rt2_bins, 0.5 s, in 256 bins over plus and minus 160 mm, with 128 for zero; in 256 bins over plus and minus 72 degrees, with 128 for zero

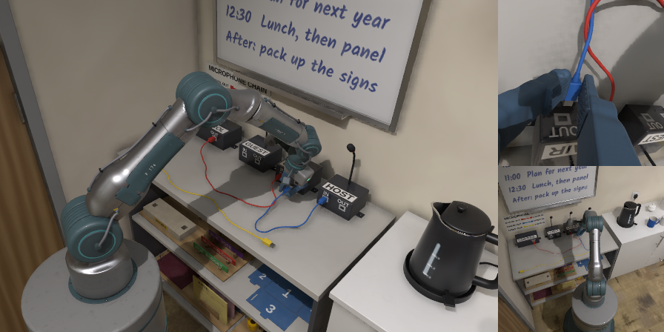R 649 -123 808, 12 32 -94, -2 95 32, 14. Base. Camera -264 -744 1663, 62 53 -57, 67 -74 3

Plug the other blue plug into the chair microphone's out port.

0 132 129 127 128 128 128 255 128 128 128
